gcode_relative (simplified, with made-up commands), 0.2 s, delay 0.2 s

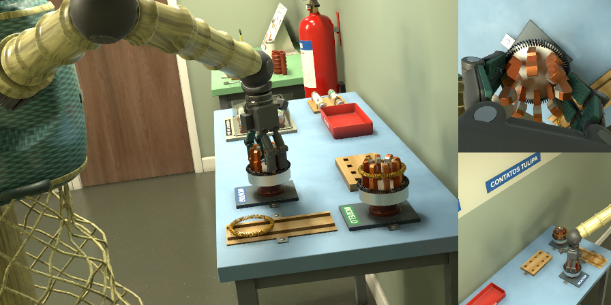R 633 -334 968, 1 0 -100, 26 -97 0, 92. Base. Camera 371 -1821 1493, 11 95 -31, 98 -16 -13

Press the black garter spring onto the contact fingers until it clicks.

G91 G1 X0.6 Y-1.6 Z25.4 A0.0 B0.0 C0.0 S102.4
